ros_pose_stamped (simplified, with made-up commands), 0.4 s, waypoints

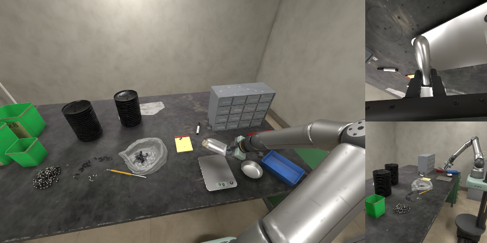R 499 -194 134, 46 32 -83, -83 49 -27, 17. Base. Camera 17 135 789, 76 -13 -64, -17 -99 0
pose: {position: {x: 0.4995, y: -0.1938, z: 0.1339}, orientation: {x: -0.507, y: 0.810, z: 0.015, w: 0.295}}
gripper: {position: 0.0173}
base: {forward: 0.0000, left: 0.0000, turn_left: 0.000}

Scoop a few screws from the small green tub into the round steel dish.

pose: {position: {x: 0.4188, y: -0.2770, z: 0.1140}, orientation: {x: -0.399, y: 0.870, z: -0.030, w: 0.290}}
gripper: {position: 0.0000}
